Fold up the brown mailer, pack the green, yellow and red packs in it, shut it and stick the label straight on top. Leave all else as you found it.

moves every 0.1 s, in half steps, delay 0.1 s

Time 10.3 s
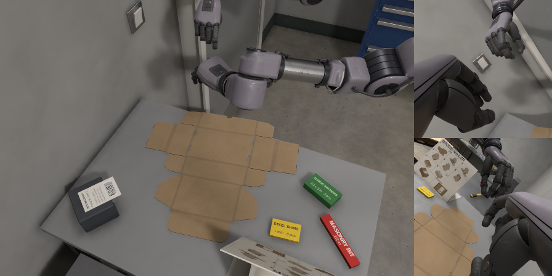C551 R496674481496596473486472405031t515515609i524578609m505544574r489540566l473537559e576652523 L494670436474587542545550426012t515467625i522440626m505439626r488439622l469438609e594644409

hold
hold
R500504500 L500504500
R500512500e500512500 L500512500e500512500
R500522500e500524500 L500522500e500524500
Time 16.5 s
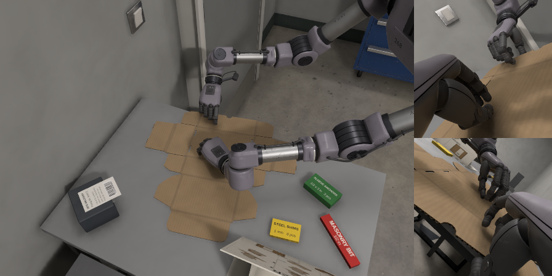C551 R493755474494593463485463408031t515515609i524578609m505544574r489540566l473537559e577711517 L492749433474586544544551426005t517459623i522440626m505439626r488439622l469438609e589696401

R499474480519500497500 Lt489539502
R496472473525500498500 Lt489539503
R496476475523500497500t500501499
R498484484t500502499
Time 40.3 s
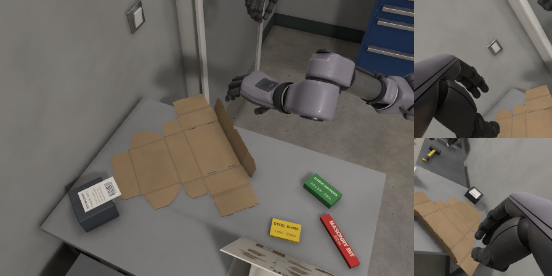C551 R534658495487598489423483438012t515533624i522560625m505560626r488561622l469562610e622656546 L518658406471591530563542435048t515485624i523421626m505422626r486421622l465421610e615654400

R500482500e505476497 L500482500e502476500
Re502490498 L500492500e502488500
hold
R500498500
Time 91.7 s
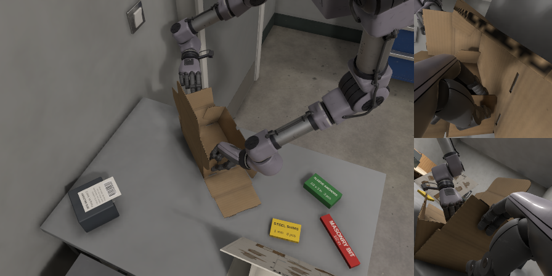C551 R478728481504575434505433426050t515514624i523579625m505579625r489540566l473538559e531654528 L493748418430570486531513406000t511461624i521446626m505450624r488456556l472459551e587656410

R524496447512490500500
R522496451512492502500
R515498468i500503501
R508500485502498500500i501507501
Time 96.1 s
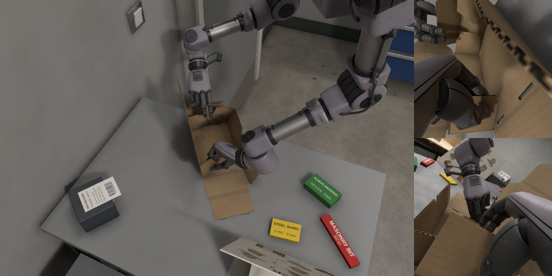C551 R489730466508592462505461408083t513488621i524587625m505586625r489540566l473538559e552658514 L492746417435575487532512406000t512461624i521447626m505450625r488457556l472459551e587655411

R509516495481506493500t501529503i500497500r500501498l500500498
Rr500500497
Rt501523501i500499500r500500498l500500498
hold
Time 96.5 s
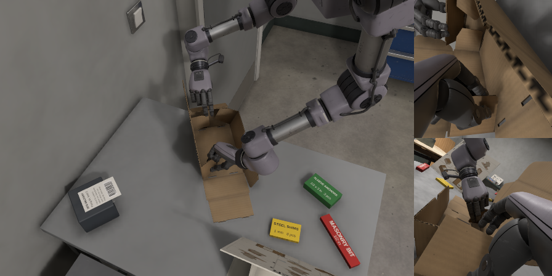C551 R489731468510590457501457410073t515494623i524584625m505581625r489540564l473538558e550658517 L492747416435575487532511406000t512461624i521447626m505451624r488457556l472459551e587655411

hold
hold
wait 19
R509498491482510501500 L507510505
R512482502477518507500 L507518505
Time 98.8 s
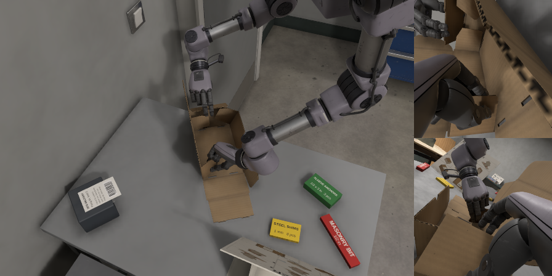C551 R489731468510590457501457410072t515495624i524584626m505581625r489540563l473538557e550658517 L492747416435575487533511406000t512461624i521447626m505451624r488457556l472459551e587655411

R518474513478524509500 L505522505
R519472521480524509500 L503526505i498521490m500515490
R520466529485524508500t500499500i500498500m500502500r500500503l500499503
R519468535487522508500t500499500i500499500m500499500
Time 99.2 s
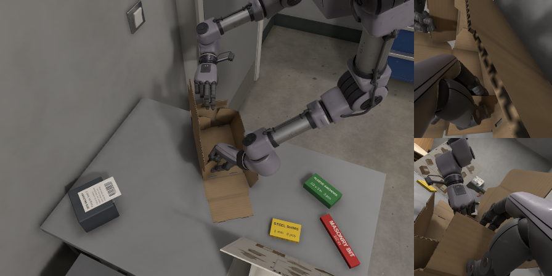C551 R492725470496584447490446416053t515515624i524584626m505581625r489540563l473538557e559654526 L493748416434574487532512406000t511461624i521447626m505451624r488456555l472459551e586656410

R508476556489518506500t499500500i500495500
R490484577493512503500t500506500i500498500m500497500
R478486590494508501500t500501500i500499500m500499500 L501524506
R481488586494506501500t500501500i500499500
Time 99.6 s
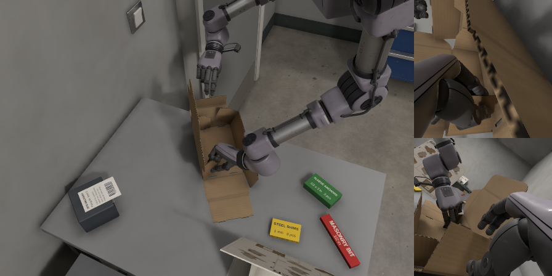C551 R492720482487581443483441421049t515516624i524581626m505579625r489540566l473537559e563647540 L493748416434574487532512406000t511461624i521447626m505451624r488456555l472459551e586656410

R485492558t500498500
hold
hold
hold
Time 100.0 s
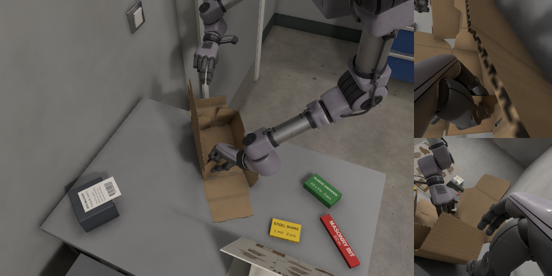C551 R489719491485579441481439423050t515515624i523580626m505579625r489540566l473537560e558643549 L493748416434574486532512406000t511461624i521447626m505451624r488456555l472459551e586656411

hold
hold
hold
R499498504
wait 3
R505516495496502501500t500498500i500501500m500502500 L501528506
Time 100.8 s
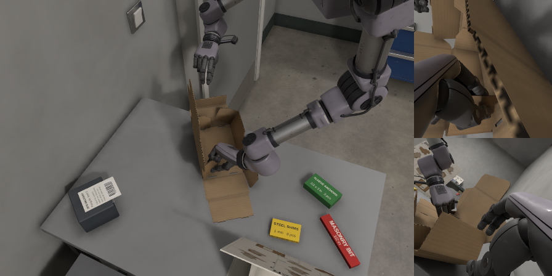C551 R489718491485579441481439423050t515514624i523580626m505579625r489540566l473537560e558643549 L493748416434574486532512406000t511461624i521447626m505451624r488456555l472459551e586656411

R508532485490502502500t500495500i500505500m500505500 L501530506
R511538479485502504500t500493500i501506500m500507500
R509538481485502504500m500505500
R511538483487502504500
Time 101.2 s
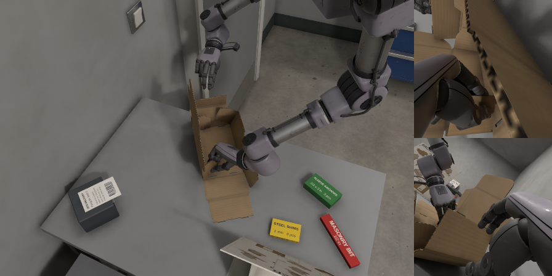C551 R491724488483575436482434427058t515510624i524584626m505584625r489540566l473537560e556647543 L492748416434574486533512406000t511461624i521447626m505451624r488456555l472459551e586656411

R511536481488502502500t500499500
R508524477492500501500t500499500i500501500m500501500
R506512473496498501500
R506504473
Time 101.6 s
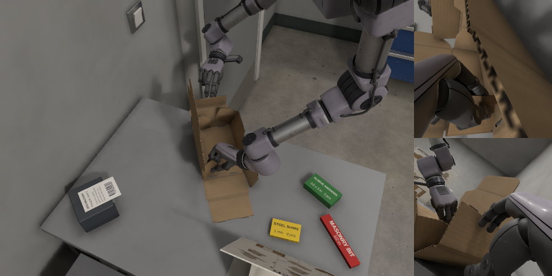C551 R492730483481569430482427434064t515507624i524586626m505586625r489540566l473537560e552652535 L492748417434574486533512406000t511461624i521447626m505451624r488456555l472459551e586656411

R506502473498496500500
R506504462498494500500
R506506450498492502500
R505506452500490500500i500501500
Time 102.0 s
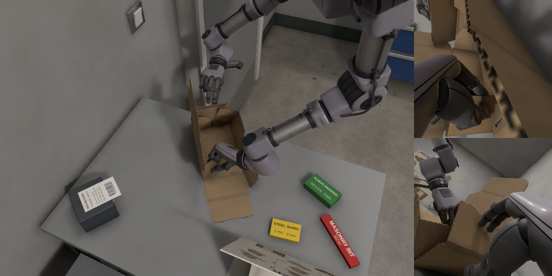C551 R494731476483567428484426435065t515507624i524586626m505587625r489540566l473537560e552654530 L492748417434574486533512406000t511461624i521447626m505451624r488456555l472459551e586656411

R504506462502490498500i500500499
R503504466504488499500
R503502466508486499500t500501500i500499500m500499500 L503530505
R503500466514486498500
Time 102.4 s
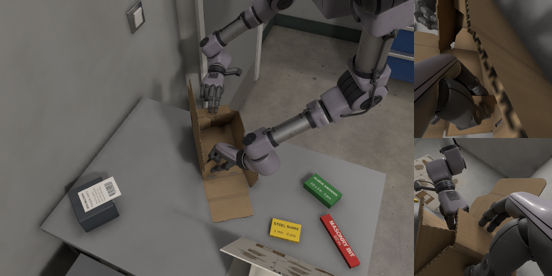C551 R495732467488568427489426433066t514506624i524587625m505587625r489540566l473537560e551656524 L492748417434574486533512406000t511461624i521447626m505451624r488456555l472459551e586656411

R503502470519486497500t501503500
R501502482514492498500
Rt501504501
Rt500506501
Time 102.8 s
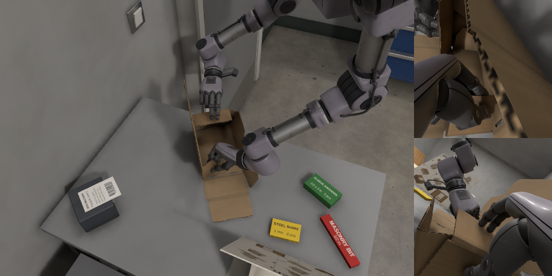C551 R495733461495575434495434425066t515505624i524586625m505586625r489540566l473537560e553657519 L492748417434574486533512406000t511461624i521447626m505451624r488456555l472459551e586656411

hold
R501502496500500500500t500503500i500498500m500498500
R501504492510496500500t500509500i500496500m500496500r500500499l500501499
R502508490520494499500r500500498l500501498
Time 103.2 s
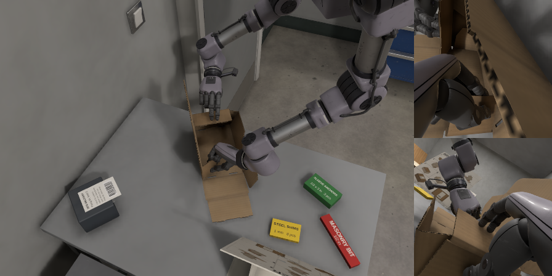C551 R495733461496576436495436424066t515505624i524585625m505586625r489540566l473537560e553657519 L492748417434574486533512406000t511461624i521447626m505451624r488456555l472459551e586656411

R502510490524494500500
R502510490526494500500r500500498
R502512490529492498500l500500499
R501516492529492498500t500508500i500497500m500497501
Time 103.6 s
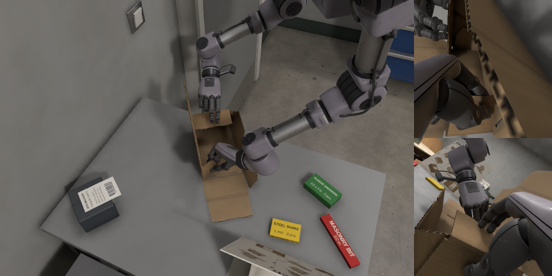C551 R495734460499586450499450414060t515508624i524583625m505583624r489540564l473538558e557658515 L492747417434574486533512406000t511461624i521447626m505451624r488456555l472459551e586656411

R501522492528494500500t500508500i500496500m500496501
R501528492530494501500
R503532494524498500500i500495501
Rt500506500m500496502
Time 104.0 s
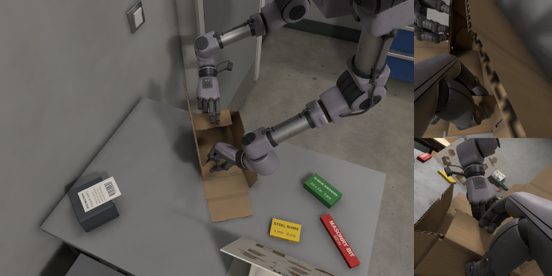C551 R494733460501593462504462407057t515511625i524584624m505583623r489540563l473538557e559658510 L492747417434574486533512406000t511462624i521447626m505451624r488456555l472459551e586655410

Ri500494501m500496502
R505536497r500500499
Rl500500499
R506532499502504500500t500503500i500496501m500497502r500500501l500500501
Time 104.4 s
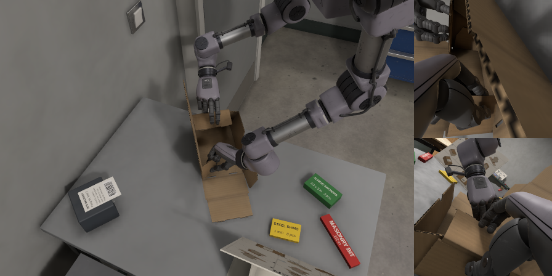C551 R494733460502593462504462408057t515512625i524584625m505583623r489540563l473538557e559658509 L492747417434574486533512406000t511462624i521447626m505451624r488456555l472459551e586656410

R508528501492508501500t500499500i500500501m500501503r500500502l500500502
R508524501484510500500t500496500i500502501m500503503r500500503l500500503
R508518501482510499500i500502500m500503502r500500503
R508510503480508499500t501497500i500502500m500503502
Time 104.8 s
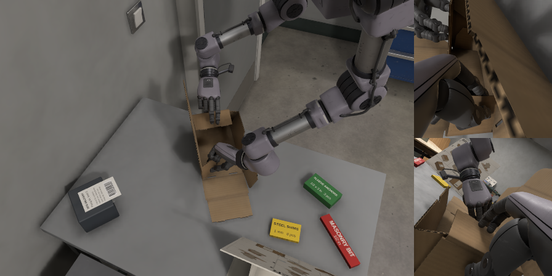C551 R495734460500587451501451413061t514508625i524585625m505584624r489540565l473538559e557658513 L492747417434574486533512406000t511462624i521447626m505451624r488456555l472459551e586656411

R508504503478510499500i500499500m500499502
R509502507478516497500t501507500i500496500m500496500
R512504512483524493500t502511500r500500498l500500499
R516506513485528492500t502510500l500500498
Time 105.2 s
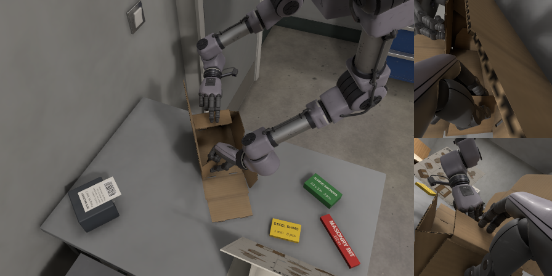C551 R495734461495579438492438422063t513506624i524583625m505584625r489540566l473538559e555657518 L492747417434574486533512406000t511461624i521447626m505451624r488456555l472459551e586656411

R518506513483530491500t503509500i500497500m500498500r500500497
R518504515483532491500t503508500i500497500m500497500
R516504513483532489500t503507500l500500499
R514504512485532490500t503508500i500497500m500497500r500500499
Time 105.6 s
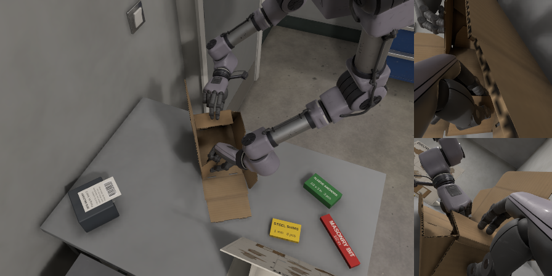C551 R497734463486572432473431433054t512512624i523580625m505581625r489540563l473538558e559656521 L492747417434574486533512406000t511461624i521447626m505451624r488456555l472459551e586656411

R510504512487534490500t503501500i500501500m500500501r500500503l500500502
R510504512489536490500t504500500m500501500
R511504510489536490500t504499500m500501500
R510504512490536488500t504500500
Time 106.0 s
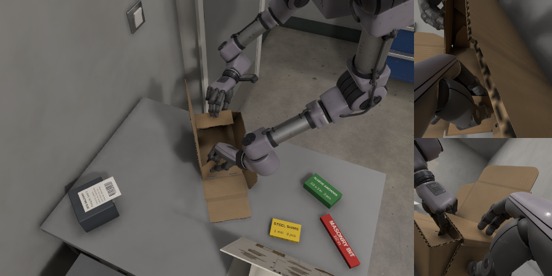C551 R498734465475568431454429447052t513513624i523580625m505580625r489540566l473538559e564654523 L492747417434574487532512406000t511461624i521447626m505451624r488456555l472459551e586656411

R510504512490534488500t503502500i500498500m500498500
R508506511488524484500t502502500i500499500m500499500
R502508510485512481500t502511499i500495499m500495499r500500499l500500499
R498508510483506479500r500500497l500500498
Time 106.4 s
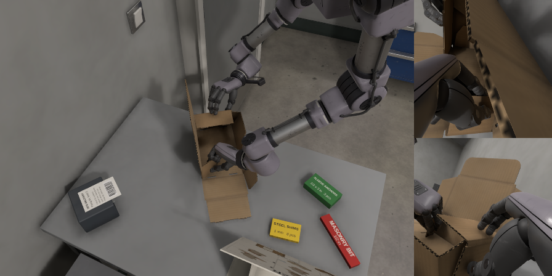C551 R499735466468565431438430463052t513514624i523579625m505581625r489540566l473538559e568653522 L492747417434574487532512406000t511461624i521447626m505451624r488456555l472459551e586656411

R498510510483504477500t503507500i500498500m500495499
R498512510483504477500l500500498
R499514508485506478500r500500499
R501512506493504483500t503505500i500499500m500491500
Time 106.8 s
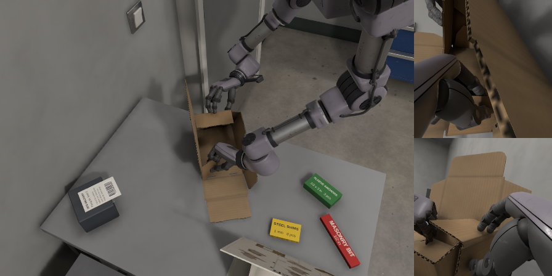C551 R499735468475560424429435473048t512518624i523577625m505585625r489540563l473538557e565654523 L492747417434574486532512406000t511461624i521447626m505451624r488456555l472459551e586656410

Rt504506500i500498500m500490500r500500499
R502512502501502494500t505507500i500497500m500489500l500500499
Rt504508499m500488499r500500499
Rt504509499i500498500m500487499r500501498
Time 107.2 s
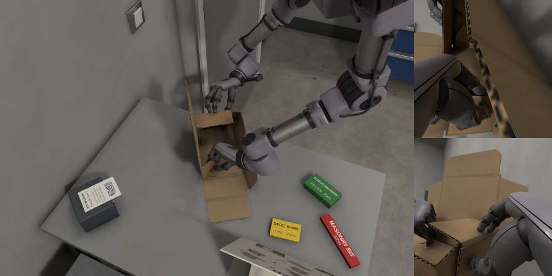C551 R499735468476558422427437475046t511520624i523575625m505586625r489540562l473538556e564654523 L492748417434574486533512406000t511461624i521447626m505451624r488456555l472459551e586656410

R500510502501504494500t504510498i500498499m500486498l500501498
R502510502501510496500t505510498i500497499m500485498r500501497
R504510503500518500500t505509499i500498500m500486499l500500498
R505508505500522502500t505505500i500500501m500487499r500501497l500501498
R508506501498520502500t503499501i500502501m500493500
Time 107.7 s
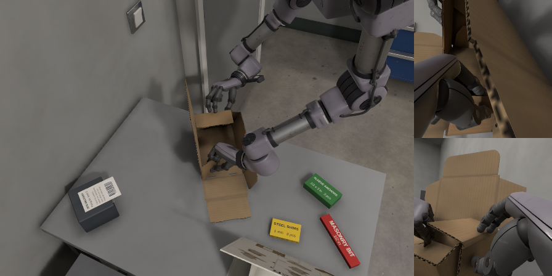C551 R499735468472558424426436479039t512524623i523573625m505582625r488542559l473539554e565654522 L492748417434574486532512406000t511461624i521447626m505451624r488456555l472459551e586656411

R504506501493506495500t503501501i500496500m500495500r500500499
R500508500490494486500t503501500i500495499r500499501
R498508500489486480500
R500510500489486480500t503499501r500500501l500499501
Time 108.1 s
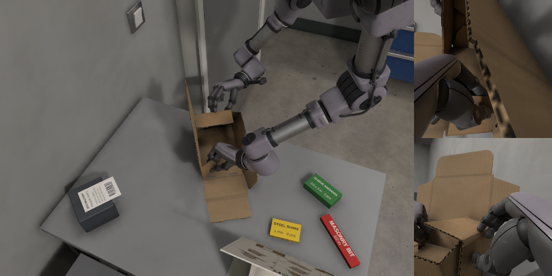C551 R499736469470556423424437485032t512527623i523575626m505572625r488542558l472540552e565655521 L492747417434574486533512406000t511462624i521447626m505451624r488456555l472459551e586656411

R500510498492490487500t503498501i500495500r500500501
Rt503497501i500496500m500501500r500500502l500499502
R503510496t503496501l500499502
Rr500499503l500499503
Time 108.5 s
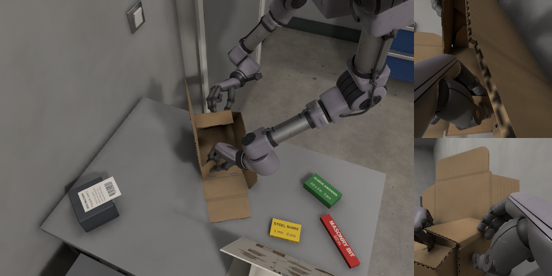C551 R499736469480552417420442483032t512527623i523576625m505571625r488541559l473539554e561655522 L492747417434574486533512406000t511462624i521447626m505451624r488456555l472459551e586656411

Rt503495501i500496500m500501500
R507510497505500493500t503492501i500499500m500505501r500499503l500500502
R509508497506500489500t503485501i501506500m500511501r500500503l500500502
R510508498506500487500t503482501i501509500m500514501r500500504l500500503
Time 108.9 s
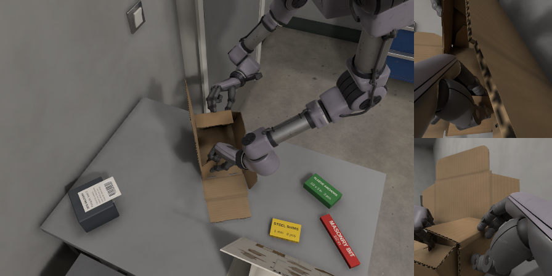C551 R500736469481554418419444482038t513523624i523578625m505574625r489540563l473538557e562655522 L492747417434574486533512406000t511462624i521447626m505451624r488456555l472459551e586656411

R509506495506500487500t502485500i501508500m500513500
R507504495506498489500t502488500i501506500m500512501
R507504495504496488500t500496500i500504500m500512501
R507502497503496490500m500511501
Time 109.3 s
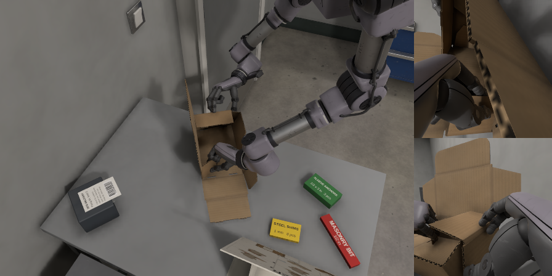C551 R502737469486558420415451480065t515505624i524588625m505583624r489540566l473538559e567653524 L492747417434574486533512406000t511462624i521447626m505451624r488456555l472459551e586656411

R507502497503498490500t500502500m500511502
R507502495505498491500i500499500
R509502495505496491500t500499500i500500501m500512502
R509502495503498490500t500495500i500503500m500515501
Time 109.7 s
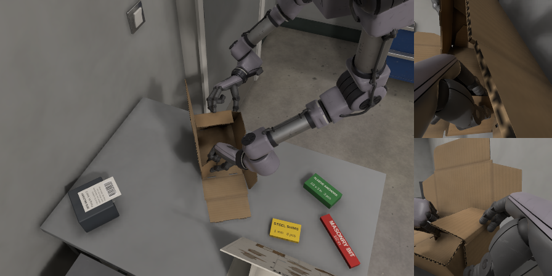C551 R503736469490561421412457478069t515506624i525592625m505588624r489540566l473538559e570652525 L492747417434574486533512406000t511462624i521447626m505451624r488456555l472459551e586656410

R511504496501500492500t500491500i501506500m500519500
R511502496501502492500t500492500i501505500m500519500
R509502495503500494500i500503500m500518499
R507500495503500494500
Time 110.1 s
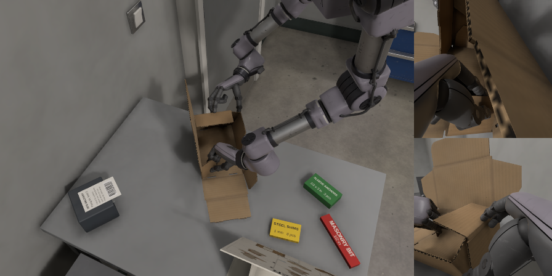C551 R505737470493562422410463479087t515497624i525600625m505599625r489540566l473538559e573651525 L492747417434574486533512406000t511461624i521447626m505451624r488456555l472459551e586656410

R507500493501500494500i500499501m500511499
R509500495501500494500i500498501m500507500
R509502495501502496500t500499500
R510502489501510496500m500503500
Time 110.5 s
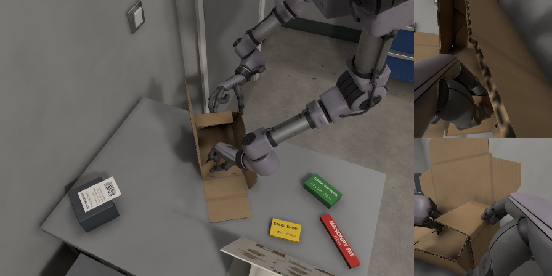C551 R507737470493564423408467480093t515496624i526602625m505606625r489540566l473538559e575650525 L492747417434574486533512406000t511461624i521447626m505451624r488456555l472459551e586656410

R510502485500520498500t500499500i499495501m500501500
R511502483500524498500i499494501m500499500
R508504485500524498500i499494501m500497500
R507504491502516498500i499493502m500494501
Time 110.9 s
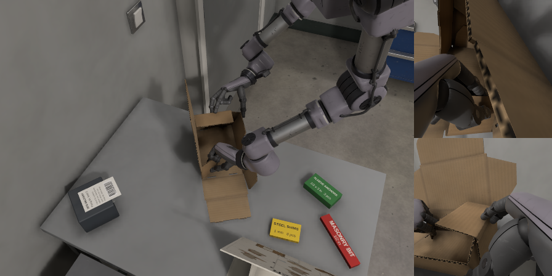C551 R508736467483564425405468495094t515495624i526601625m505608625r489540566l473538559e580649522 L492747417434574486533512406000t511461624i521447626m505451624r488456555l472459551e586656411

Rm500493501
Rm500492501
Ri499493501m500492501
Rt500502500i500496501m500496501
R504506501500498500500t500505500i500495500m500494501
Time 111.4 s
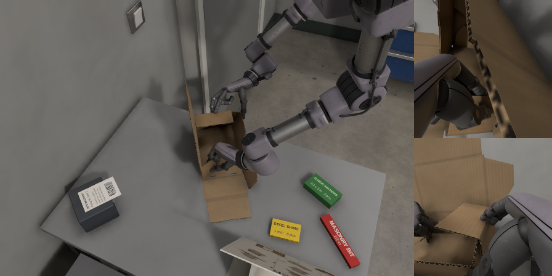C551 R507736466478564426405468500092t515495624i525599626m505604625r489540566l473538559e582648521 L492747417434574486533512406000t511461624i521447626m505451624r488456555l472459551e586656411

R502506500499500504500m500491500
R498506500501500506500t500505500m500488500
R500506502501500506500t500501500i499494500m500488500
R500504502501500506500i499494500m500494500
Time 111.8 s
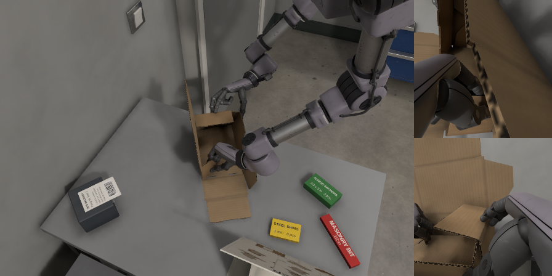C551 R507736466476563426406465501085t515499624i525597625m505601625r489540566l473538559e581649520 L492747417434574486533512406000t511461624i521447626m505451624r488456555l472459551e586656411

R500504502501502504500t500499500i499493500m500493501
R498504502501502506500i499491500m500491500
R498504502501502506500i499493500m500488500
R498506500501504506500i499493500m500488500
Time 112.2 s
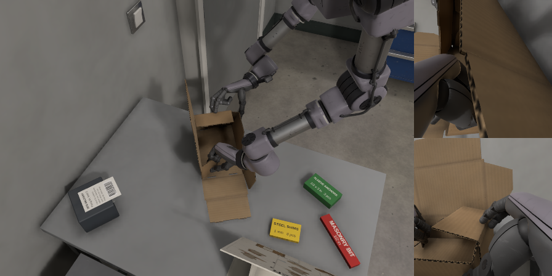C551 R505736466471561426408460502080t515498624i525592625m505595625r489540566l473538559e579650520 L492747417434574486533512406000t511461624i521447626m505451624r488456555l472459551e586656411

R500506500501504506500i499493500m500495500
R500506500503504509500m500495500
R500506502503502507500m500495500
R500504502501502504500m500495500
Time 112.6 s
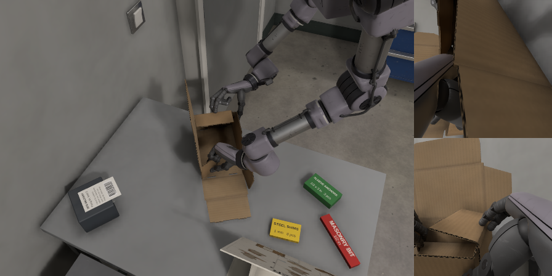C551 R504736466466560428411455505076t515498624i524588625m505590625r489540566l473538559e578651518 L492747417434574486533512406000t511461624i521447626m505451624r488456555l472459551e586656411

Rm500495500
Ri500498500m500495500
Rt500510501i500495501m500496500r500500499
Rr500500498l500500499
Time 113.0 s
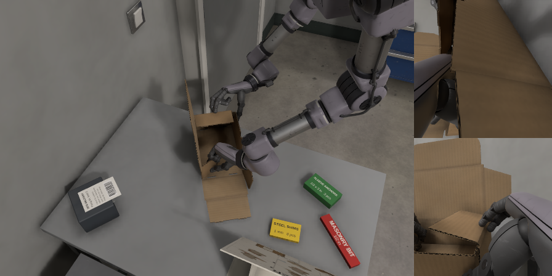C551 R504736466463559428412453506074t515498624i524586625m505588625r489540566l473538559e577651518 L492747417434574486533512406000t511461624i521447626m505451624r488456555l472459551e586656411

Ri500494501l500500498
Rt500505501m500496500r500500498
hold
Rt500503500l500500499
